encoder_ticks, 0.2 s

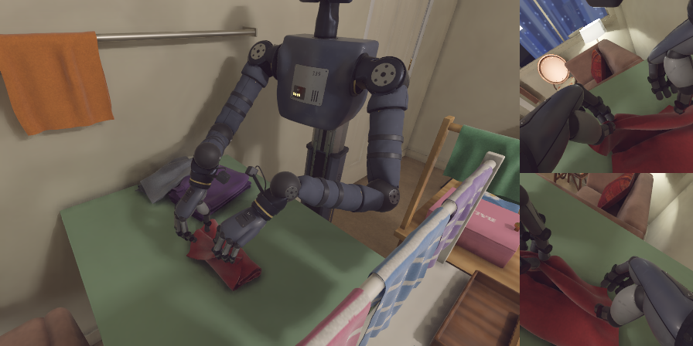R joints 37 8 -43 85 15 -83 56, 587 -24 889, -13 21 -97, 97 -17 -16, 30, tips 15 25 124, 21 69 125, 4 70 125, -12 70 122, -28 72 109. L joints 25 21 -31 99 21 -60 28, 602 94 919, 17 -24 -96, -96 17 -21, 2, tips 15 -40 124, 21 -55 125, 4 -59 125, -13 -52 122, -28 -54 109. Torso joints 771. Base. Camera 918 458 1441, -66 -54 -53, -64 76 3
2473,2144,1561,3011,2215,1105,2685,30,15,25,124,21,69,125,4,70,125,-12,70,122,-28,72,109,2335,2284,1694,3171,2286,1370,2370,2,15,-40,124,21,-55,125,4,-59,125,-13,-52,122,-28,-54,109,771,0,0,2048

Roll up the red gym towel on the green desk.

2490,2123,1571,2948,2250,1097,2665,40,15,19,124,21,74,125,4,74,126,-12,75,122,-28,77,109,2338,2283,1694,3163,2288,1375,2367,0,16,-46,122,21,-52,124,4,-57,124,-13,-52,122,-27,-55,109,771,0,0,2048
